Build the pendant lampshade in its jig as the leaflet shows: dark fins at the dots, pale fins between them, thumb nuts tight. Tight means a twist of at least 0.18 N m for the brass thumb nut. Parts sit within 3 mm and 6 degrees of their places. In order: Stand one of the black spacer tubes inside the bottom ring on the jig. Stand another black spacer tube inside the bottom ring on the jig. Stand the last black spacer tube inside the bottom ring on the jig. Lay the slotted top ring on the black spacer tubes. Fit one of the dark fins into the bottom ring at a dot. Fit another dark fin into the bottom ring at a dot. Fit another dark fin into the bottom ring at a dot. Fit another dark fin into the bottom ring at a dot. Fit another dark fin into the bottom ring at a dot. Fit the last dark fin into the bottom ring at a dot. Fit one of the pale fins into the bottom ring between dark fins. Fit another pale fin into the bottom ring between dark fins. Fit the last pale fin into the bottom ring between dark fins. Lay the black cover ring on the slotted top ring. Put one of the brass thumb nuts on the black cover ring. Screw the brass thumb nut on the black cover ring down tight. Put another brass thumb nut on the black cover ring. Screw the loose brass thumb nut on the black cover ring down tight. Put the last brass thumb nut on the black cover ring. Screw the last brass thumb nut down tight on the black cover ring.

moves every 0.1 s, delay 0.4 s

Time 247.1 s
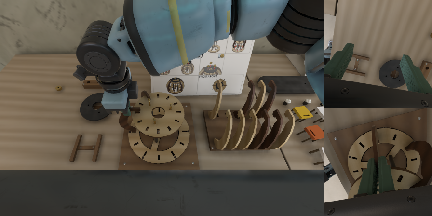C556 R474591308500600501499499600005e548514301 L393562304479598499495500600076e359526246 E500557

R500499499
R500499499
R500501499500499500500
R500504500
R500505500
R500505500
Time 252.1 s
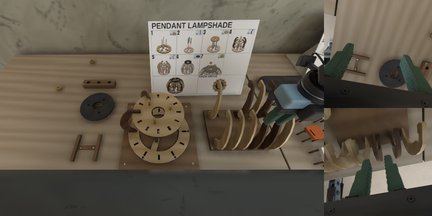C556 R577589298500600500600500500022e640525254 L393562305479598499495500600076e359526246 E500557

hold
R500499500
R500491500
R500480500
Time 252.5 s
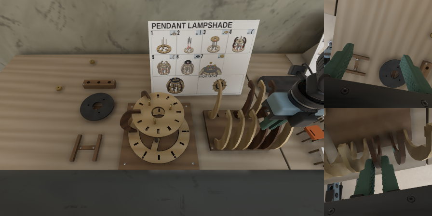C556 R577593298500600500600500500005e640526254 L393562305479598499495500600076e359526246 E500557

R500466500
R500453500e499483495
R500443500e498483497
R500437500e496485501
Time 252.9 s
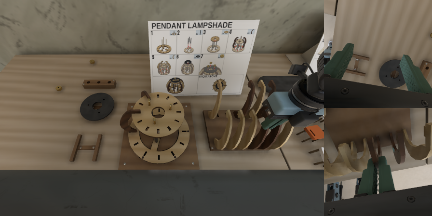C556 R577590297500600500600500500005e640525253 L393562304479598499495500600076e359526246 E500557

R498435500e493480504
R492438499500501500500e490479510
R473456496500504500500
R453480493500508499500
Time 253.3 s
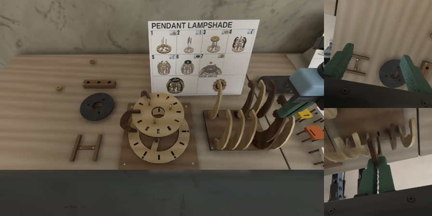C556 R577568297500600500600500500005e639518252 L393562305479598499495500600076e359526246 E500557

R442502492499509499500
R438517491499509501500
R439524490500510501500e462489540
R439525490500510501500
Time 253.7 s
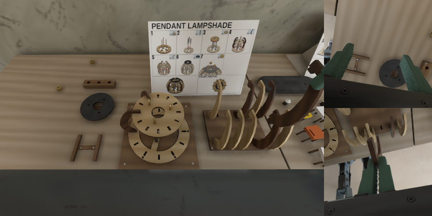C556 R569546296500600500600500496005e632508260 L393562305479598499495500600076e359526246 E500557

R438525490500510501500
R438524490500510501500
R437525490500510501500e439490531
R438525490500510501500e435492525
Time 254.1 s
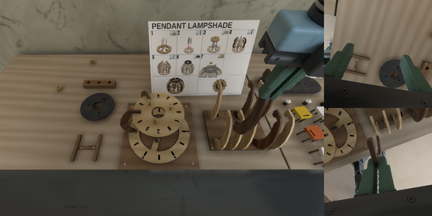C556 R543552292501600500598499481005e614500277 L393562304479598499495500600076e359526246 E500557

R438525490500510501500e435497521
R439526491500509501500e434502516
R443531494500509501500e437509513
R452538499500508501500e446515510
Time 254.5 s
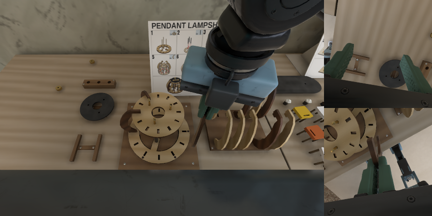C556 R515562287501600500594499466005e587496291 L393562305479598499495500600076e359526246 E500557

R471541505500505501500
R490539509500503501500
R500529509
R502517507
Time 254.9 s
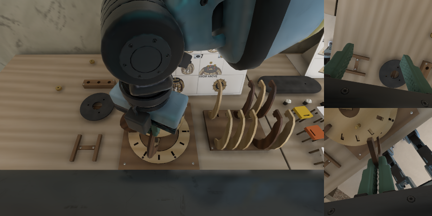C556 R490575284501600500589499454005e560499296 L393562304479598499495500600076e359526246 E500557

R501507503
hold
R501500500
hold
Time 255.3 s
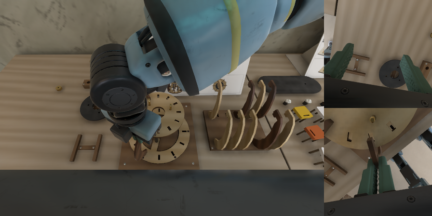C556 R486589287500600500587500450005e556506299 L393562304479598499495500600076e359526246 E500557

hold
hold
hold
R500499499501499501500
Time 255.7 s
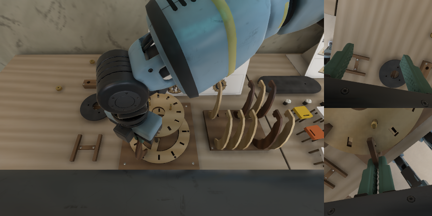C556 R486590288500600500587500450005e556506299 L393562305479598499495500600076e359526246 E500557

R500500499
R500503500
R500505500
R500505500
R500505500
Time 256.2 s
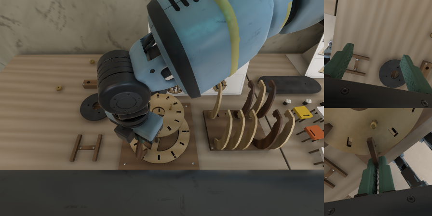C556 R486590287500600501587501451005e556506299 L393562305479598499495500600076e359526246 E500557

R500506500
R500504500
hold
R500501500
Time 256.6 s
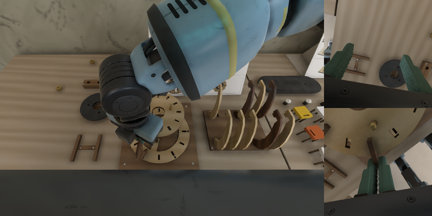C556 R486592287499600501587501451005e556507300 L393562305479598499495500600076e359526246 E500557

hold
hold
hold
R500501500500500500514
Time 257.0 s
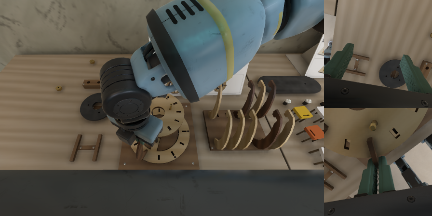C556 R486593287500600501587501451005e556508300 L393562305479598499495500600076e359526246 E500557

hold
hold
hold
R500495500
R500486500
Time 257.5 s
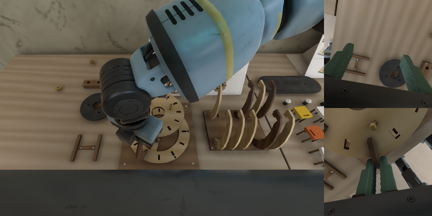C556 R486594287500600501587501451019e555508300 L393562305479598499495500600076e359526246 E500557

R502473501e508484494
R506461502500499500500e515479492
R520464508500496500503e528485494
R541480518499493500500e546495496
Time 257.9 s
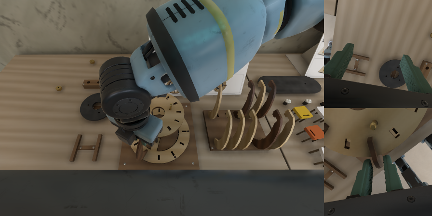C556 R486591287500600501587501451019e556506299 L393562305479598499495500600076e359526246 E500557

R555494525499491500500
R560499527500489500500
R560500526500489499500
R560501526500489499500e557511483
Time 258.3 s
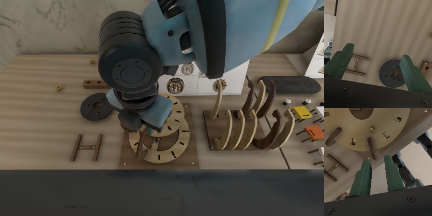C556 R496577292499600501590501456022e570500297 L393562305480598499495500600076e359526246 E500557

R560500527500489499500e554511479
R560500526500490499500e549513477
R559500527500490500500e544513475
R560500527501489499500
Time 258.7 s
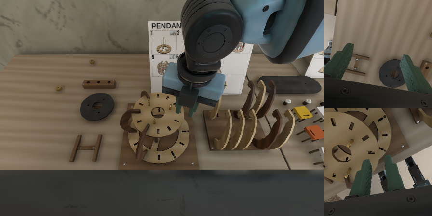C556 R522577303499600500596501472022e597505292 L393562304479598499495500600076e359526246 E500557

R559500527501489499500
R559501527500490499500
R553504524500491499500e522511480
R544509520500494500500e515508485
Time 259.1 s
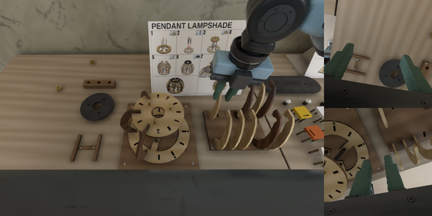C556 R549577315499600500599501487022e617512281 L393562305479598499495500600076e359526246 E500557

R531510515501497500500
R517509508
R508506504500499499500
hold
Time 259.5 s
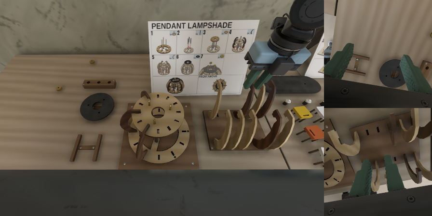C556 R572579325499600500600501500022e627517272 L393562305479598499495500600076e359526246 E500557

hold
hold
R500507500500501500500
R500514499
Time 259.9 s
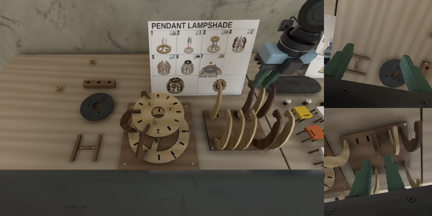C556 R577582328500600500600500502022e629519271 L393562305479598499495500600076e359526246 E500557

R500520499500501500500
R499522500
R500518500
R500511500500500500478
R500505500
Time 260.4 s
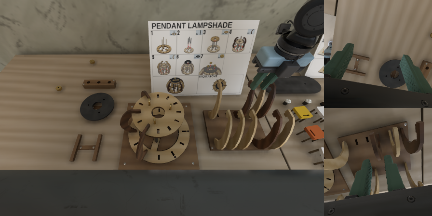C556 R577586328500600500600500501022e629521272 L393562305479598499495500600076e359526246 E500557

hold
hold
R500498500
R500490500
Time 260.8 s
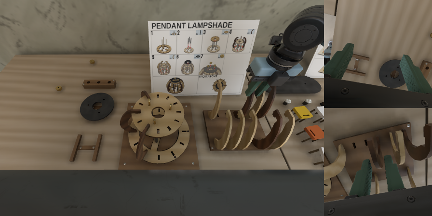C556 R577593328500600500600500500014e629523273 L393562305479598499495500600076e359526246 E500557

R500479500
R500465500e501485494
R500453499500500500500e499480494
R500441500e497478495
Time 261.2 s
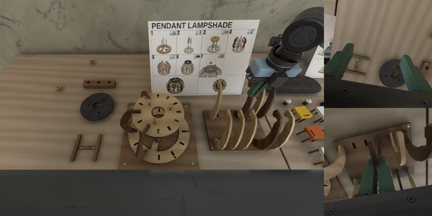C556 R577592328500600500600500500005e629523272 L393562305479598499495500600076e359526246 E500557

R500435500e495477496
R497433499500499500500e492475498
R492437495500498500500e489475500
R477452484500495500500e488477501
